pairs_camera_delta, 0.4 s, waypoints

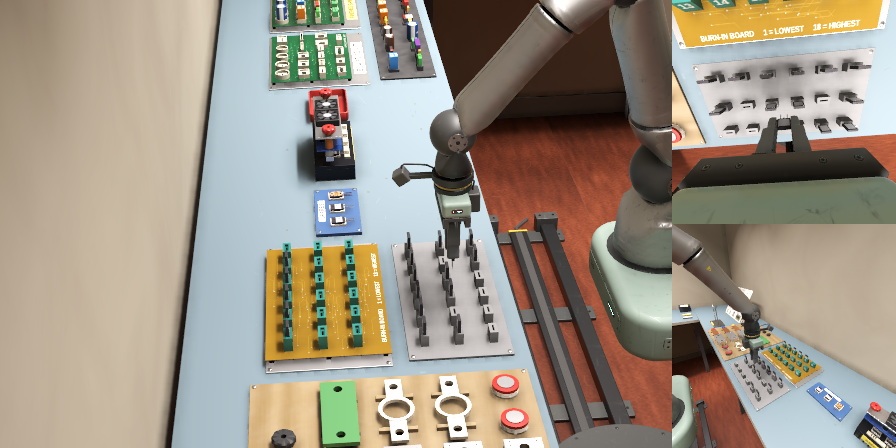R 201 40 1941, 5 84 53, -5 -53 84, 19. Base. Camera 1984, -4 -85 -53

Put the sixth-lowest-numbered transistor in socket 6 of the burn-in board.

position x=-152 y=-27 z=+55 rotation rx=+0.1 ry=-0.1 rz=+0.2 grip=-19 | base forward=+0 left=+0 turn_left=+0.0
